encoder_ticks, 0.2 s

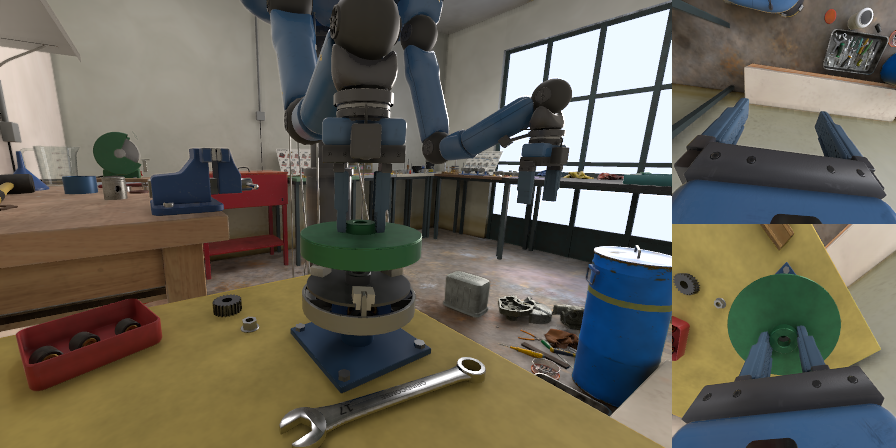R joints 12 28 81 0 -109 16, 583 -319 171, 0 0 -100, 47 88 0, 37. L joints 3 12 104 0 -115 -3, 493 237 163, 0 0 -100, 0 100 0, 94. Torso joints 834. Base. Camera 906 -532 248, -86 47 -20, 48 88 1
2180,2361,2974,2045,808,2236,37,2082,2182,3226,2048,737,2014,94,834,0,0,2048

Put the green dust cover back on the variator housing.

2181,2361,2970,2045,813,2234,27,2082,2182,3227,2048,737,2014,94,834,0,0,2048
